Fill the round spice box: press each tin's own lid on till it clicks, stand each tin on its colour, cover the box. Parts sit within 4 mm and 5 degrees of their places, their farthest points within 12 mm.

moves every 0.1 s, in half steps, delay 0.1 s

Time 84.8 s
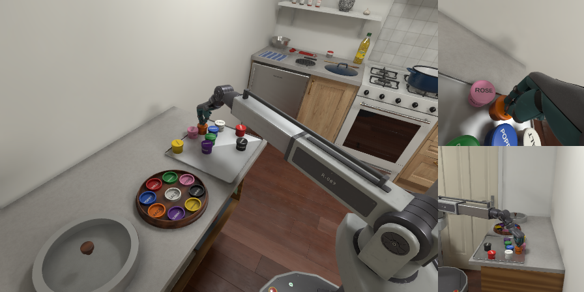C537 R494660506500600501432499573000t515544621i523555621m505551622r492530572l483531564e531611468

R501534497i501499500
R499540498
R499542498
R497534499i499499500m500499500
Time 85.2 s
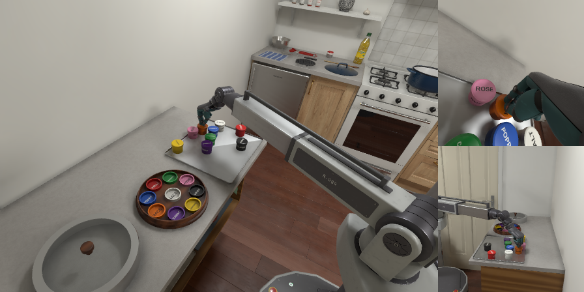C537 R494660506500600502432498573000t516545621i524555621m506552623r491532578l482532570e531612468

R497520499t500505498i499496499m500496498r500499498l501500499
R496506502t500511495i498493498m499493497r500499496l501499496
R496492502t501516492i498491497m499491495l502499496
R504480498r500499496l502499496
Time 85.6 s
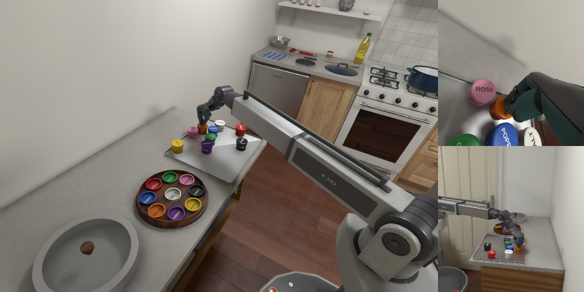C537 R494660506501600501432500573000t516545621i524553621m506550622r491531576l482531567e531611468

R514474493m500492496r500499496l502500496
R531478485r500499496l501500496
R549488477r500499496l501499496
R554496474r500499496l501499496
